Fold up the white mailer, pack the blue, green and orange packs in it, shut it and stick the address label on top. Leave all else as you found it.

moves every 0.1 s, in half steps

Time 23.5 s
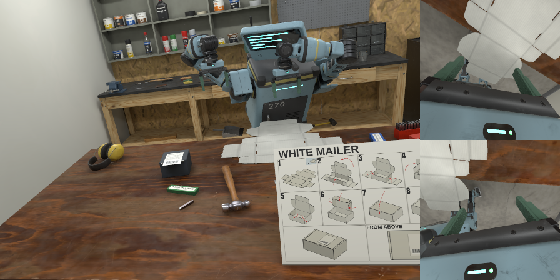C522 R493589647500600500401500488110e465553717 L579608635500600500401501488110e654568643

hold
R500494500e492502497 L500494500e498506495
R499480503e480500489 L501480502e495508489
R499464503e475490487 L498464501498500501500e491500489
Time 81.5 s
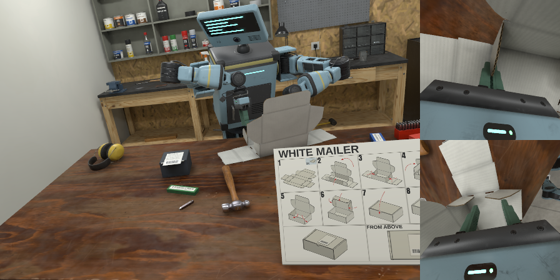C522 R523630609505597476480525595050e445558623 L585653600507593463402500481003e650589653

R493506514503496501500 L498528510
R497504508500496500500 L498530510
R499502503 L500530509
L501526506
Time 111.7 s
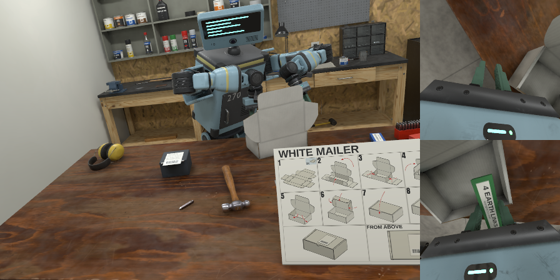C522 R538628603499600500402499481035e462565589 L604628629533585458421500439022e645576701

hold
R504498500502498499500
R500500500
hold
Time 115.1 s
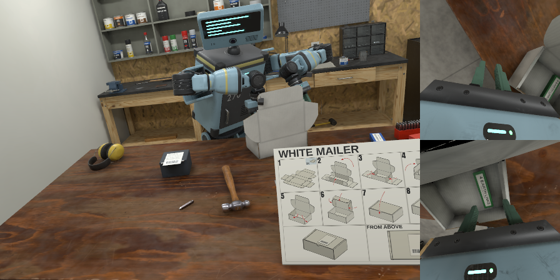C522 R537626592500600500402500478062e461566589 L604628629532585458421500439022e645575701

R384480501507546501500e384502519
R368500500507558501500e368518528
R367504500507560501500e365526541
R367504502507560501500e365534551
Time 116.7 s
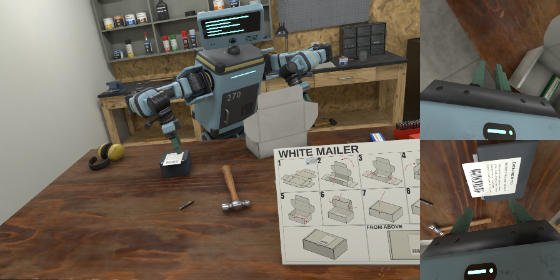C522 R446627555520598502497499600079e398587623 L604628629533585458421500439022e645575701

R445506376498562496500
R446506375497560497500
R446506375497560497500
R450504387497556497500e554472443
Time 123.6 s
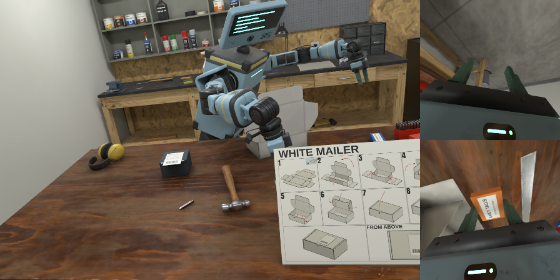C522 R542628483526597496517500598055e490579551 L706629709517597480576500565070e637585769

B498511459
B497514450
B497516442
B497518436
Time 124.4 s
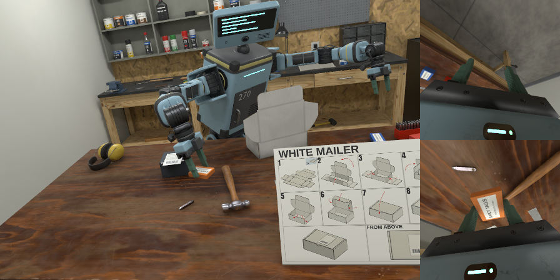C522 R467627503522597487553500585055e446579583 L704629651508597476595500532070e661585735

B496523418
B496523418
B496522419
B497521421
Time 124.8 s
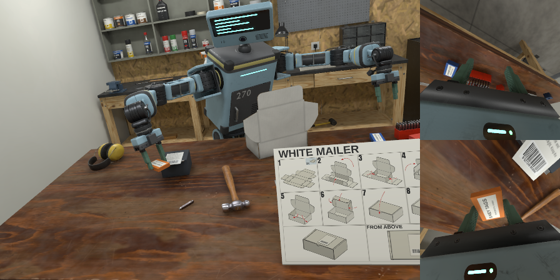C522 R425627530518597481572500569055e424579613 L691629616502597474600500508070e670585708

B497521425
B496520430
B496518435
B497516442
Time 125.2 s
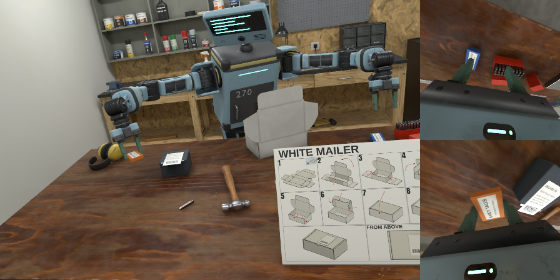C522 R396627560514597478585500553055e412579643 L675629590497597474599500487070e672585684

B498514449
B498511457
B498509466
B498507475
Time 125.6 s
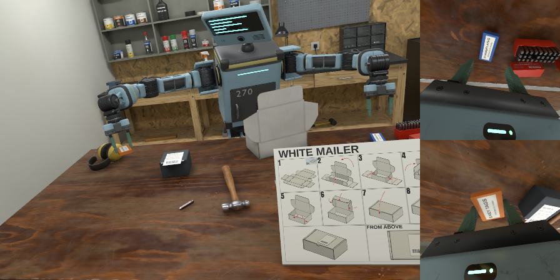C522 R382627580511597477590500543055e407579662 L662629577494597475597500476070e671585668

B499504485
hold
hold
hold
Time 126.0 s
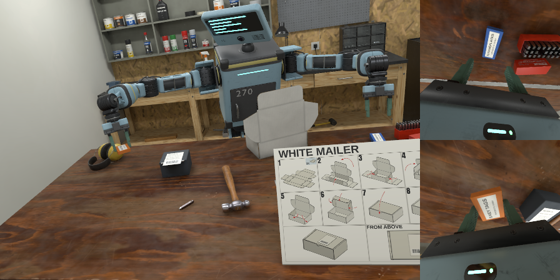C522 R380627583511597477591500541055e407579666 L660629575494597475597500474070e670585665

hold
hold
hold
hold
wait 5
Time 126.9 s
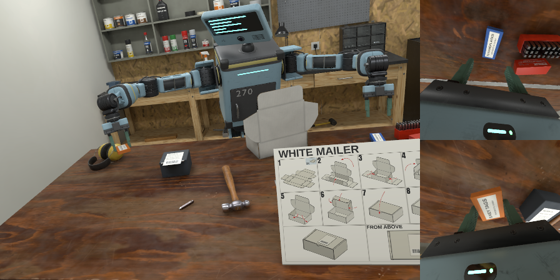C522 R380627583511597476591500541055e407579666 L660629575494597475597500474070e670585665

R553500507503476501500 L502542504
R607500514503452503500 L501586506500498500500
R633498518503440503500 L501610502
R633496518503438503500 L501604493
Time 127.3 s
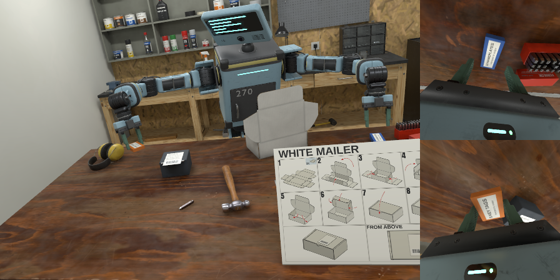C522 R398627585515597482576501565055e404579671 L660644575494597475597500475070e671591666

R633500518505438502500 L498582490
R633500518505438502500 L496552491500500500466
R635500519503438503500e508490483 L498524495
R635500519502438504500e512482473 L499506498
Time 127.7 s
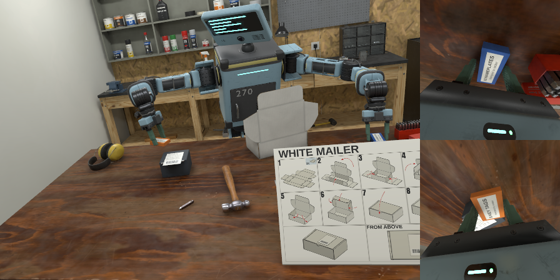C522 R426628589517598492540500592055e405579670 L660656574494597475597500475053e668596664

R637498518502438504500e520484462 L500488500
R634500517502438504500e526488451 L500472500
R634498517502438504500e530484449 L501442497
R633504518500438504500e538486442 L499426503
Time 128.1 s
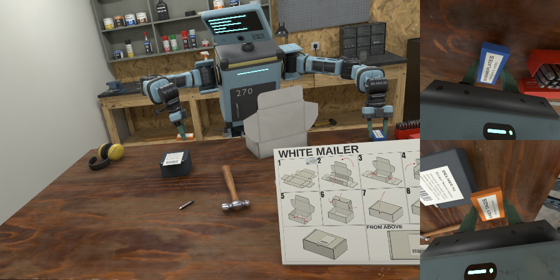C522 R455628593515599501495500600055e410576661 L660651573494597475597500475045e669594664

R633500518499438503500e543486439 L500410500
R631498518499438503500e552484435 L500408500
R631500518498438505500e563484430 L500424500
R632498516497440503500e572480431 L500434500
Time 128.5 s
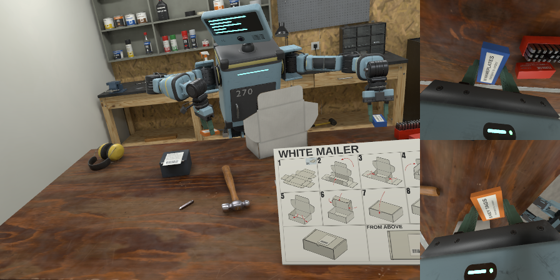C522 R484628597510599506450500587055e421572647 L660632573494597475597500475045e669586664

R632502516497440503500e581484431 L501464502
R632500516496440502500e589488434 L500486500
R632498516495440502500e596488440
R632500516495438502500e605490445
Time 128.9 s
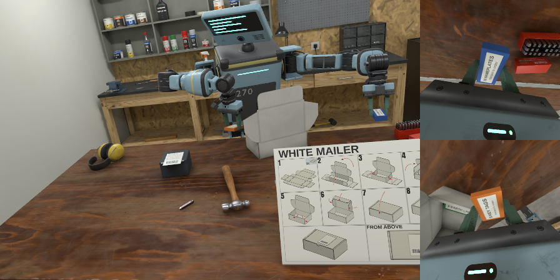C522 R512628601504600507418499557055e441569633 L660628573494597475597500475045e669584664

R632500516496438500500e611496450
R633500518496440500500e616496459
R633500518494440501500
R630498517493440499500
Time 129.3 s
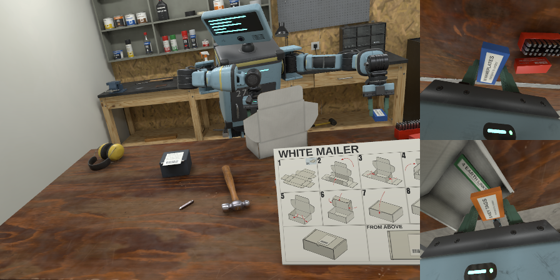C522 R541628605500600504401499514055e466568624 L660628573494597475597500475045e669584664

R618500515495444498500
R603500511495452498500
R574500509497466497500
R546498506499480498500
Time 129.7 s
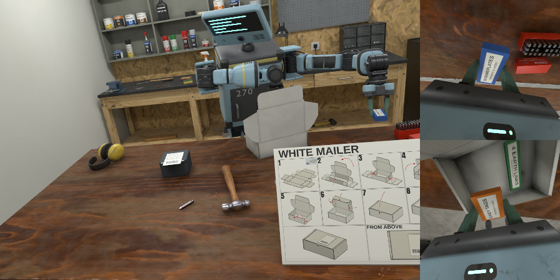C522 R563628608499600501402500479055e487570622 L660628573494597475597500475045e669584664

R521500502499490498500
R504500500
hold
hold
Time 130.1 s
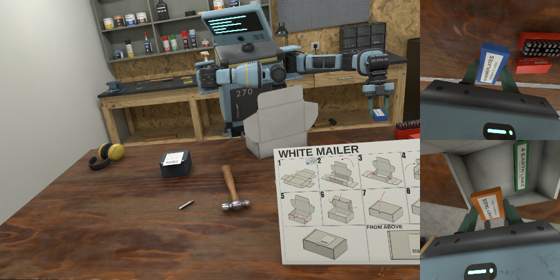C522 R566628608500600500403500474055e489570623 L660628573494597475597500475045e669584664

hold
hold
R504512465500502500500
R508530435500504500500
R506558445e525530498
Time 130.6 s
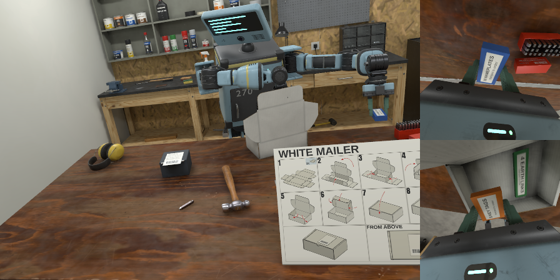C522 R566630603500600500403500475055e492573622 L660628574494597475597500475045e669584664

R505578472
R500588491
R499586498 L494496507500506500500
R498574501 L464498532502532499500
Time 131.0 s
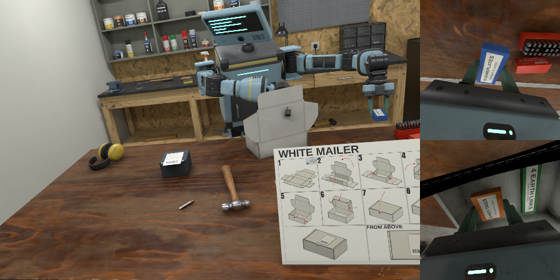C522 R567648598500600500403500476055e494582622 L659628574493597475596500473045e669585664

R500556500 L431498557505562498500
R501530502 L415496571506576495500
R500526504499502498512 L414496573506580495500
R500522504499502498500 L413498574506580495500e510496513
